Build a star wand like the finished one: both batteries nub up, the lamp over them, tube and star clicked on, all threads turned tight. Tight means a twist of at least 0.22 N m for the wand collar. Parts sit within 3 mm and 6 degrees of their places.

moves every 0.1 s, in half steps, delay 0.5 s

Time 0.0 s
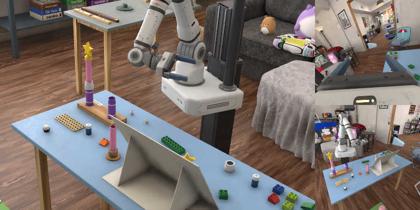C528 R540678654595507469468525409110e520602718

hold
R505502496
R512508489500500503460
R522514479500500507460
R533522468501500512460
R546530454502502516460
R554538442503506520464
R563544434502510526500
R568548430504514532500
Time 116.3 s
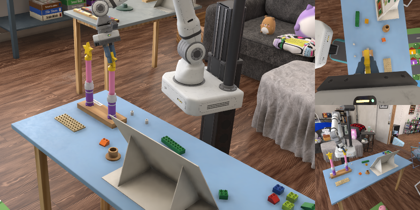C528 R457689692526593473428500431014e519596741

hold
hold
hold
R502498499
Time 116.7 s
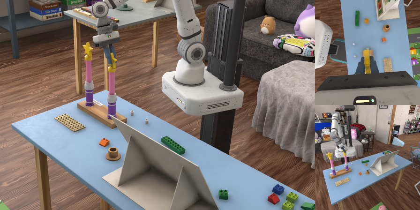C528 R457690692526593473428500431014e519597741

R502496499
R502492499
R500490500
hold
hold
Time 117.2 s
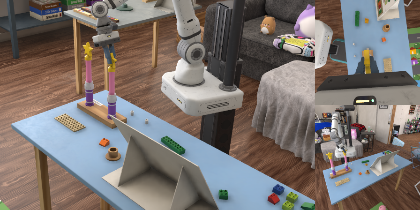C528 R457690692526593473428500431014e519596741

hold
R500500500
R500504500
R500506500
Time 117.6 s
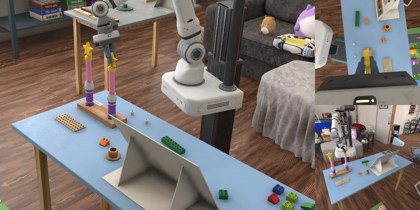C528 R457689691526593473428500431014e519596741

R500506500500500500526
hold
hold
hold
hold
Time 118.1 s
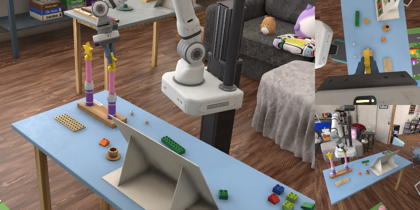C528 R457690691526593473428500431014e519596741

hold
R500498500
R498490504
R495478506
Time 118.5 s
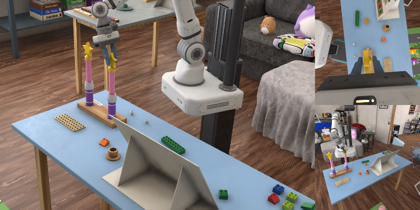C528 R457690691526593473428500431035e519596741

R491462512
R486448515500500500530
R483434520
R479424523
R481422524
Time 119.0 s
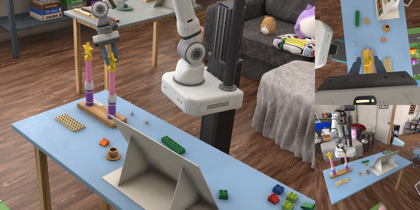C528 R457689692526593473428500431040e519596741

R481430521
R485444516
R488460511
R493476508
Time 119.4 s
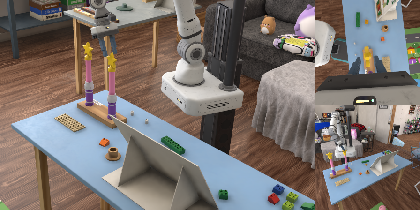C528 R453678695526593473428500431050e521596743

R498488504
hold
hold
R500500500
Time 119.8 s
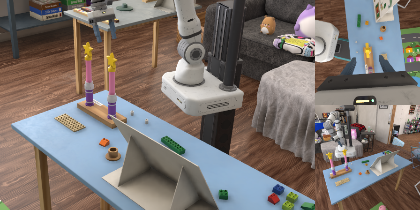C528 R450666699526593473428500431070e522595744

hold
hold
hold
hold
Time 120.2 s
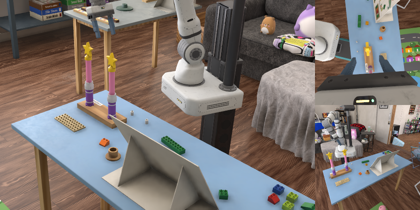C528 R449662700526593473428500431070e521595744

hold
hold
hold
hold
